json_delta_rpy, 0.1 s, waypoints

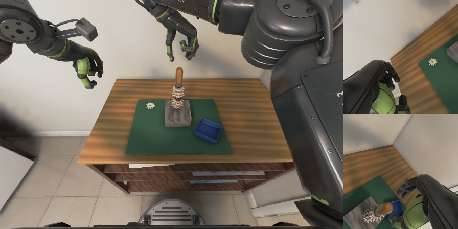R 552 -29 1146, 0 0 -100, 34 -94 0, 46, tips 15 17 124, 24 77 125, 6 77 125, -10 40 66, -21 39 60. L 452 240 1109, 0 1 -100, -100 0 0, 18, tips 17 -24 106, 17 -70 107, 6 -44 74, -10 -40 66, -22 -40 59. Base. Head 0 49. Camera 101 2 1349, 66 0 -75, 0 -100 0

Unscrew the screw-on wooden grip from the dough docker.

{"right": {"position": {"x": 2.3, "y": 3.6, "z": -13.5}, "rotation": {"roll": -0.1, "pitch": -0.1, "yaw": -0.1}, "thumb": {"thumb_x": 0.0, "thumb_y": -0.6, "thumb_z": 0.1}, "index": {"index_x": 0.0, "index_y": -0.3, "index_z": 0.1}, "middle": {"middle_x": 0.0, "middle_y": 0.3, "middle_z": 0.0}, "ring": {"ring_x": -0.1, "ring_y": 0.1, "ring_z": 0.0}, "little": {"little_x": 0.5, "little_y": -0.1, "little_z": 0.2}}, "left": {"position": {"x": 0.3, "y": 0.0, "z": 0.3}, "rotation": {"roll": -0.4, "pitch": -0.1, "yaw": -0.1}, "grip": 0.20, "thumb": {"thumb_x": -0.6, "thumb_y": 0.9, "thumb_z": 0.6}, "index": {"index_x": 0.0, "index_y": -0.1, "index_z": 0.0}, "middle": {"middle_x": 0.0, "middle_y": 0.0, "middle_z": -0.7}, "ring": {"ring_x": 0.0, "ring_y": 0.0, "ring_z": 0.3}, "little": {"little_x": 0.2, "little_y": 0.0, "little_z": -0.4}}, "base": {"forward": -0.2, "left": 0.2, "turn_left": 0.0}, "head": {"pan": 1.0, "tilt": -0.8}}
